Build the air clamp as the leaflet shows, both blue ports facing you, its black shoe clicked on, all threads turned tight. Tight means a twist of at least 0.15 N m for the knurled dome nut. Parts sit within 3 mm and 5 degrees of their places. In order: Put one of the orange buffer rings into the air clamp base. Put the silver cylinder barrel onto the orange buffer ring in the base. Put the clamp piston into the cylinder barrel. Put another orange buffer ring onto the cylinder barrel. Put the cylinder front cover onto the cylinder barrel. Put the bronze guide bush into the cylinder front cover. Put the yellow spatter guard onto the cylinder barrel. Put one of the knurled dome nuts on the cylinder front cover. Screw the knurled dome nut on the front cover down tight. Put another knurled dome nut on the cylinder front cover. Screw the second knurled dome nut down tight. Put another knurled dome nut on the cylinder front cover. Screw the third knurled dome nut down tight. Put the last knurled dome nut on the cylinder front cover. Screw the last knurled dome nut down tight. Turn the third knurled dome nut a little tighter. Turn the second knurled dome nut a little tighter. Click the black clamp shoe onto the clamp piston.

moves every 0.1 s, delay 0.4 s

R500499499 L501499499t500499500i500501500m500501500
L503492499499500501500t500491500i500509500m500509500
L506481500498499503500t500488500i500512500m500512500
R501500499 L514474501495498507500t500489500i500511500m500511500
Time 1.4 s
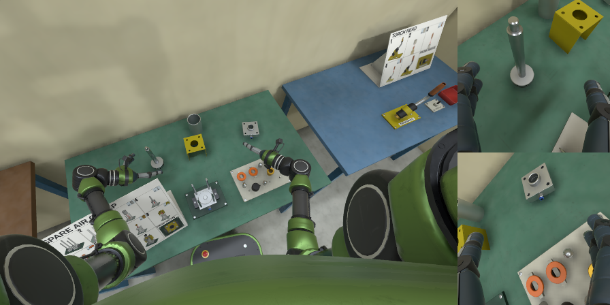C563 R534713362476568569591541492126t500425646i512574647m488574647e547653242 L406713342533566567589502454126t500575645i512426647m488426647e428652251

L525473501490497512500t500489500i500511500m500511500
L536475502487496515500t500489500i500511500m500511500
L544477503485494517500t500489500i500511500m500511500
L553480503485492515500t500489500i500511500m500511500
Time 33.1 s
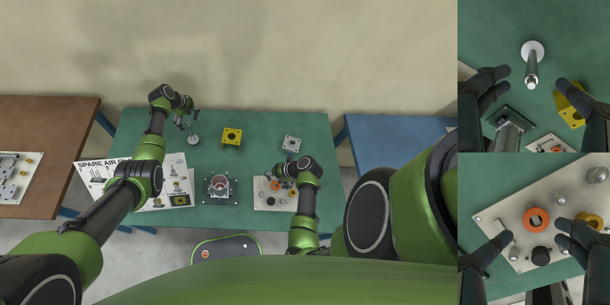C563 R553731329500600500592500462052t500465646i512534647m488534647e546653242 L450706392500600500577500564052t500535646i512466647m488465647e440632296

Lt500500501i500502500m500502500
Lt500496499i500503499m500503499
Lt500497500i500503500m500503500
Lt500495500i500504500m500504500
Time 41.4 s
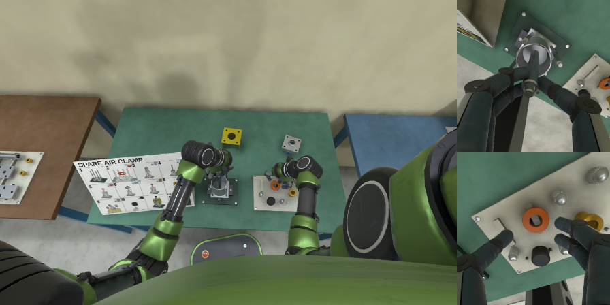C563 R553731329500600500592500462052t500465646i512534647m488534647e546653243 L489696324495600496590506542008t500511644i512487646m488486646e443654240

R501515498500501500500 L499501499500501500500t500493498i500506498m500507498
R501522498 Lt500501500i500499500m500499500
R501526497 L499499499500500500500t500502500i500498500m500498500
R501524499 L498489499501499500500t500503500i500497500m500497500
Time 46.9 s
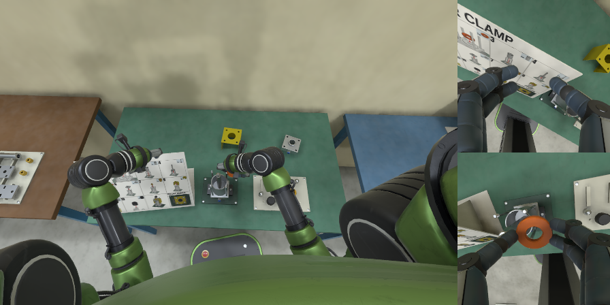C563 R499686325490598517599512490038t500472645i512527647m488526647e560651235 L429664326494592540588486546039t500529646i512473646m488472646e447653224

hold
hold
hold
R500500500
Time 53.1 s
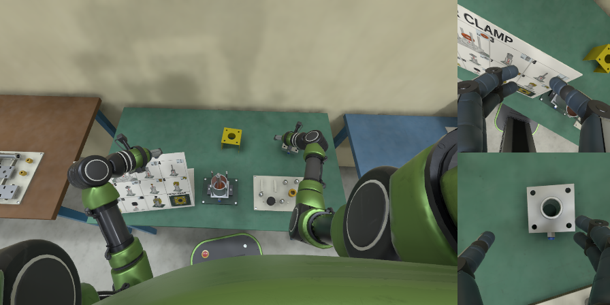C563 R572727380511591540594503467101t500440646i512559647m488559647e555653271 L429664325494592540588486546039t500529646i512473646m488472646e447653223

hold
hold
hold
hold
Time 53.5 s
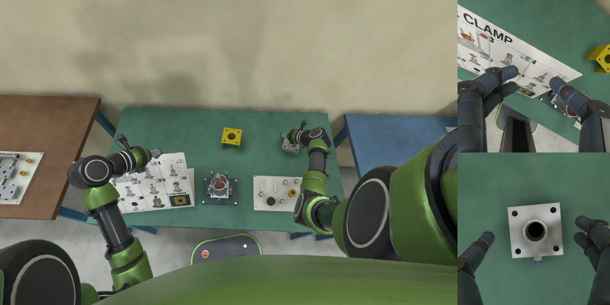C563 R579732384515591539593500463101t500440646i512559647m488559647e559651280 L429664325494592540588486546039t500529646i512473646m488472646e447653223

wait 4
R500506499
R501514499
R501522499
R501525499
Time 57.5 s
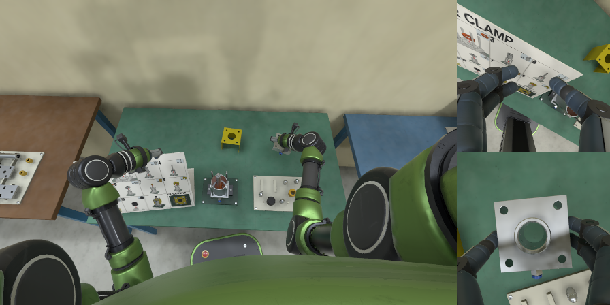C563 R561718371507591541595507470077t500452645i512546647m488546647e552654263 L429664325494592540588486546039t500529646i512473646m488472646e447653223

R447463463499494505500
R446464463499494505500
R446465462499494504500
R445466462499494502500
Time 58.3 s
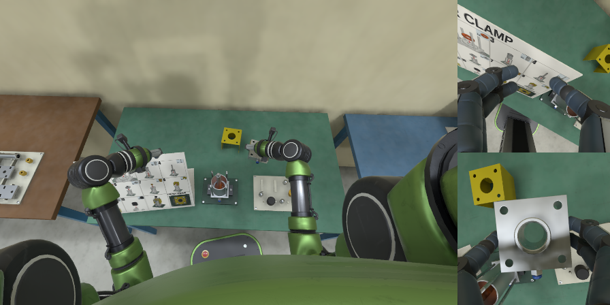C563 R528696349493591540597516482077t500452645i512546647m488547647e550652239 L429664325494592540588486546039t500529646i512473646m488472646e447653223

R442472460502493493500
R442473460503493491500
R444476462503494491500
R455489469502495493500
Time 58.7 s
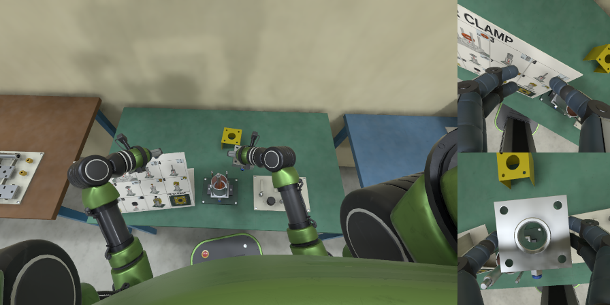C563 R511686338493592539598513487077t500452645i512546647m488547647e556651233 L429664325494592540588486546039t500529646i512473646m488472646e447653223

R469502478502497495500
R483508487
hold
hold
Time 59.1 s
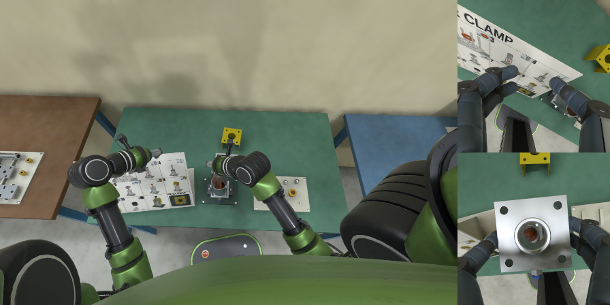C563 R493679327500591541600503494077t500452645i512546647m488547647e565651238 L429664325494592540588486546039t500529646i512473646m488472646e447653224

hold
hold
R501506498
R501515498
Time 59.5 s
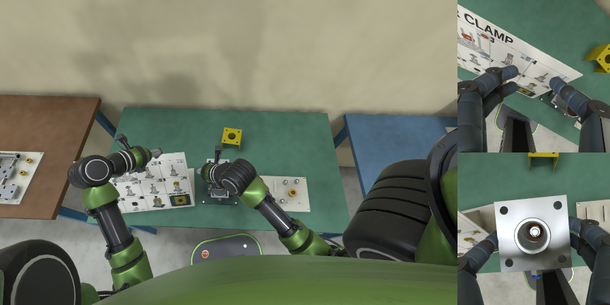C563 R488681323502590543600500496077t500452645i512546647m488546647e566652242 L429664325494592540588486546039t500529646i512473646m488472646e447653223

R502524498
R501528498
R501531498
R501531498500501500500
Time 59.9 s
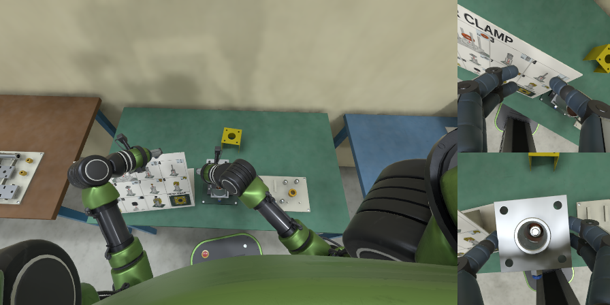C563 R488682322502590543600500496077t500452645i512546647m488547647e566652242 L429664325494592540588486546039t500529646i512473646m488472646e447653223

R501528498
R501523499
R500518499501500500500
R500513499
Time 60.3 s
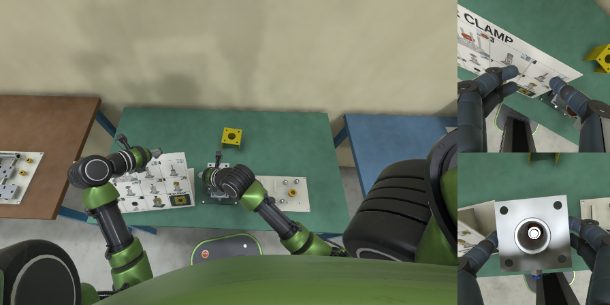C563 R488691322502590543600500496077t500452645i512546647m488547647e568651241 L429664325494592540588486546039t500529646i512473646m488472646e447653223

hold
R500503498
hold
hold
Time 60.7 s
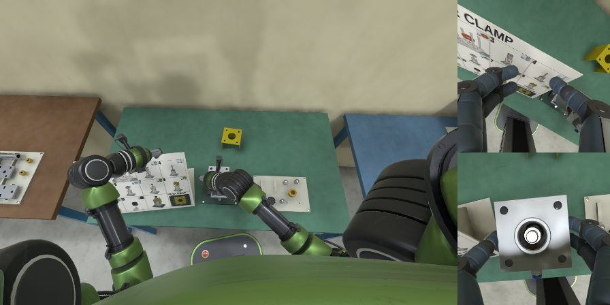C563 R488699322502590543600499496077t500452645i512546647m488547647e568651240 L429664325494592540588486546039t500529646i512473646m488472646e447653223

hold
R501504499
R501510499
R501516499
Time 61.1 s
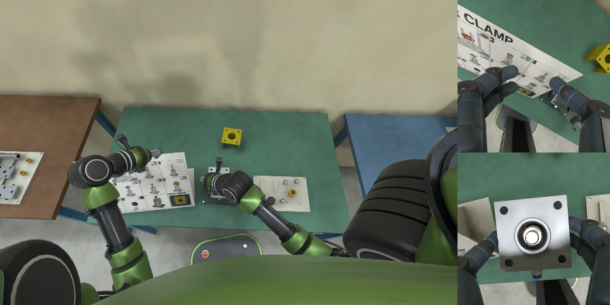C563 R488701322502590543600499496077t500452645i512546647m488547647e568651240 L429664325494592540588486546039t500529646i512473646m488472646e447653223

R500518499
R500516499
R500513499
R500510498
R501509498
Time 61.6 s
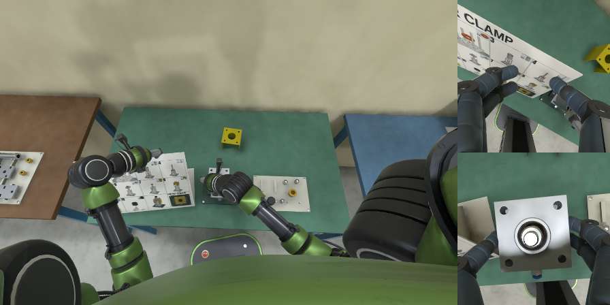C563 R488703322502590543600499496077t500452645i512546647m488547647e568651240 L429664325494592540588486546039t500529646i512473646m488472646e447653223

hold
hold
hold
hold
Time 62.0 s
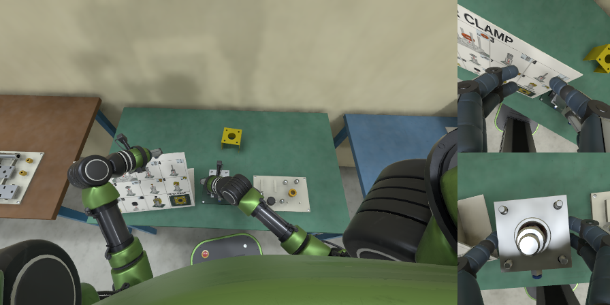C563 R488708322502590543600499496077t500452645i512546647m488547647e568651240 L429664325494592540588486546039t500529646i512473646m488472646e447653223

R500502499t500518499i500485499m500485499
Rt500499500i500500501m500500501
R500501499t500499500i500501500m500501500
R501499499t500498500i500502500m500502500
R501488499t500497500i500503500m500503500
R501473499t500493500i500507500m500508500
R501454500t500489500i500510500m500510500
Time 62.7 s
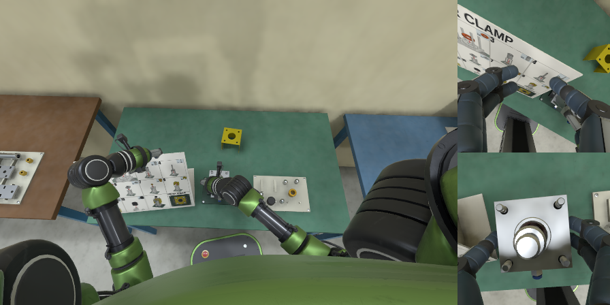C563 R488710323502590543600499496080t500450645i512548647m488548647e568651241 L429664325494592540588486546039t500529646i512473646m488472646e447653224

R504440501499500501500t500493501
R518440507498501505500t500497500
R535449514496502509500
R553473520494503512500
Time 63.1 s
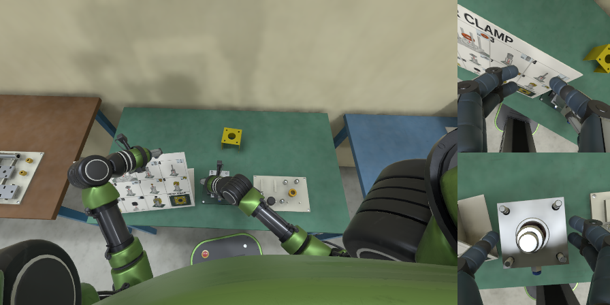C563 R488706322502590543600499496091t500445645i512553647m488554647e569651240 L429664325494592540588486546039t500529646i512473646m488472646e447653223

R564494523493503513500
R569511522491503511500
R571520518489503507500
R571525512485502501500
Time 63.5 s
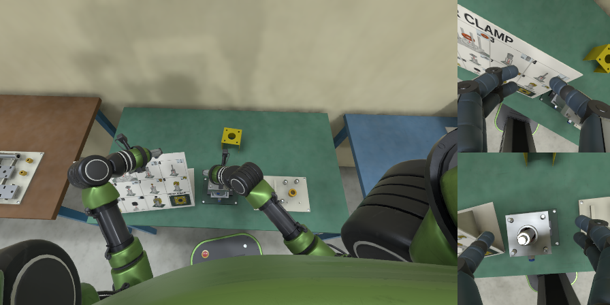C563 R494689325498591540600505495102t500440645i512559647m488559647e568650237 L429664325494592540588486546039t500529646i512473646m488472646e447653224

R570529506483502496500
R570532500481502492500
R570534494482502491500
R569536489484503492500
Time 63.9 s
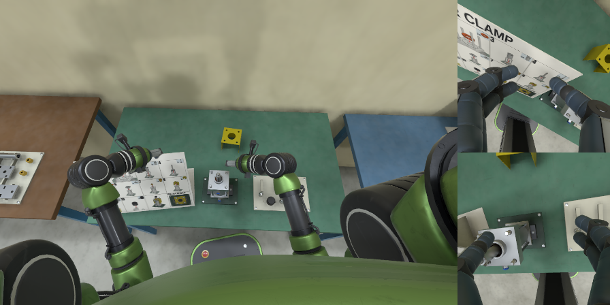C563 R514692332488594531598515491102t500440645i512559647m488559647e558650229 L429664326494592540588486546039t500529646i512473646m488472646e447653224

R568537484487503494500
R567538479490503495500
R566538476493503496500
R564539474495503497500
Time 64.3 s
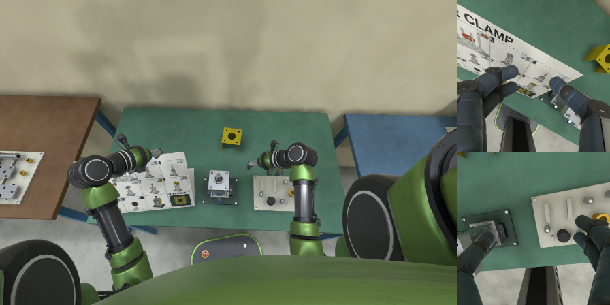C563 R536701331494599513599507487102t500440645i512559647m488559647e549652235 L429664325494592540588486546039t500529646i512473646m488472646e447653223

R560540475496503498500
R547540479
R532537486
R517527492498501498500
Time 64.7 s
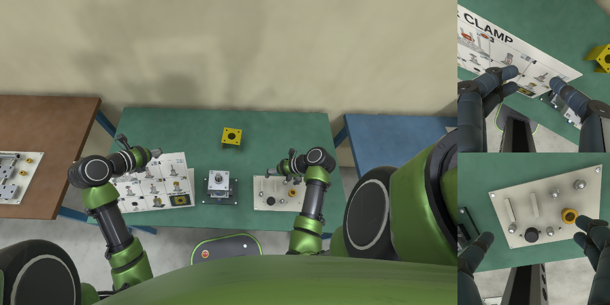C563 R556713326498600504599502483102t500440645i512559647m488559647e544652240 L429664325494592540588486546039t500529646i512473646m488472646e447653223

hold
hold
hold
hold
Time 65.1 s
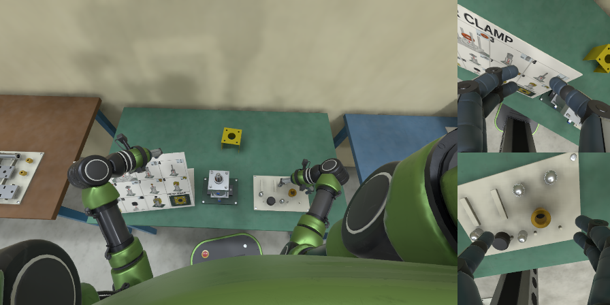C563 R570725320499600501598501481102t500440645i512559647m488559647e542653244 L429664325494592540588486546039t500529646i512473646m488472646e447653223

hold
R501507498t500509500i500492500m500493500
R502515498t500513500i500489500m500489500
R502523498t500513500i500489500m500489500
R502526498t500512500i500489500m500489500
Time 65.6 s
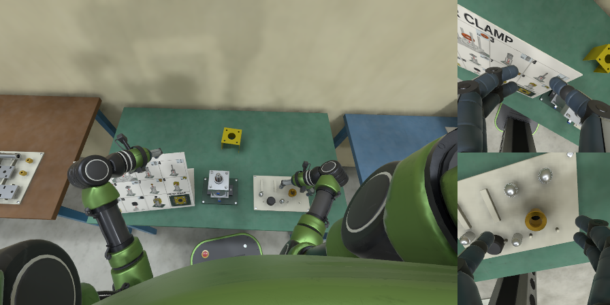C563 R571727320500600500598500481102t500440645i512559647m488559647e543653245 L429664325494592540588486546039t500529646i512473646m488472646e447653224

R501524499t500512500i500489500m500489500
R500520498t500512500i500488500m500489500
R500513499t500511500i500488500m500488500
Rt500505500i500494500m500489500
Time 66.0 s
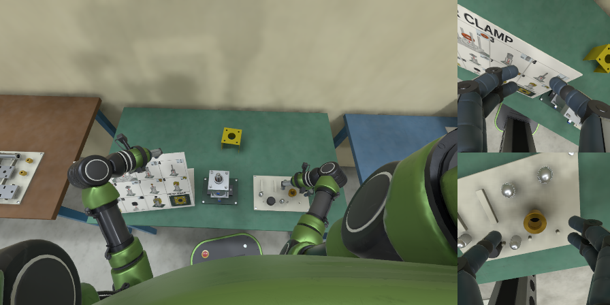C563 R572731319500600500598500481081t500451645i512550647m488550647e543653246 L429664325494592540588486546039t500529646i512473646m488472646e447653224

R500503499t500504500i500495500m500495500
hold
Rt500508499i500493499m500496499
Rt500502499i500498499m500497499
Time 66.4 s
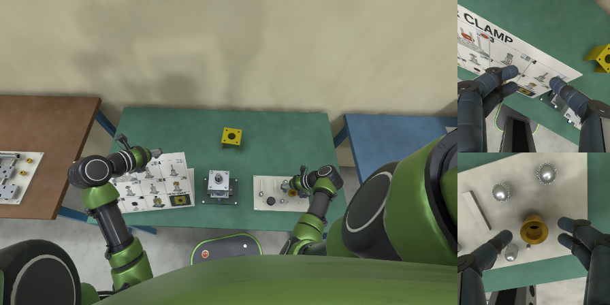C563 R572738319500600500598500481054t500466645i512536647m488537647e544653248 L429664325494592540588486546039t500529646i512473646m488472646e447653223

Rt500503500i500496500m500496500
Rt500503500i500496500m500496500
Rm500496500
Rt500504500i500495500m500495500
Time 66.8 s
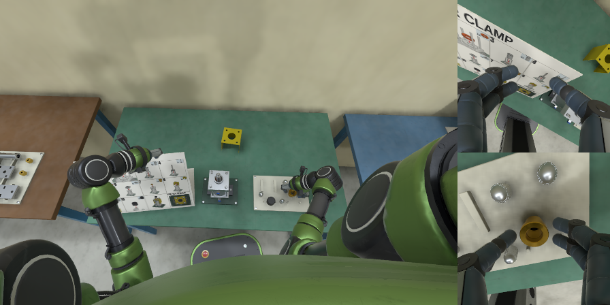C563 R572739319500600500598500481043t500470645i512531647m488531647e544654248 L429664325494592540588486546039t500529646i512473646m488472646e447653223

Ri500496500m500495500
Rt500504500i500496500m500496500
Rt500499500i500499500m500499500
Rt500504499i500497499m500497499
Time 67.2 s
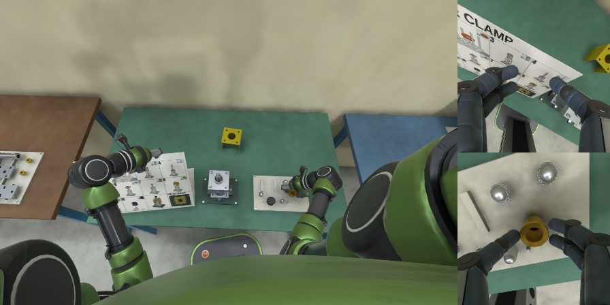C563 R572739319500600500598500481034t500474645i512526646m488526646e544654248 L429664325494592540588486546039t500529646i512473646m488472646e447653223

Rt500508497i500494498m500494498
Rt500511497i500492498m500493498
R499497500m500493498
R496488501i500492498
R490477503m500492498
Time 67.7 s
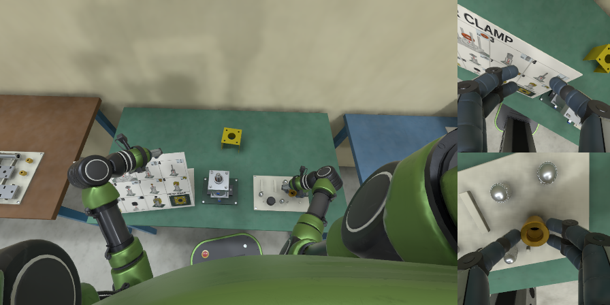C563 R572739319500600500598500481030t500476645i512524647m488523647e544654248 L429664325494592540588486546039t500529646i512473646m488472646e447653223

R476467509501499500500
R461463515502499501500
R449461519503499501500
R443461521504499501500
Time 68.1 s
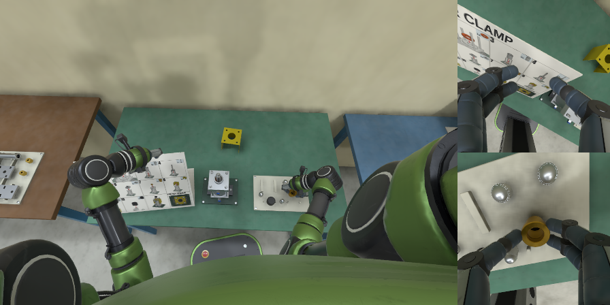C563 R572738319500600500598500481028t500478645i512523646m488522646e544653248 L429664325494592540588486546039t500529646i512473646m488472646e447653223

R440461520505499502500
R439461519506499503500
R439460516508499505500
R439459512511499506500
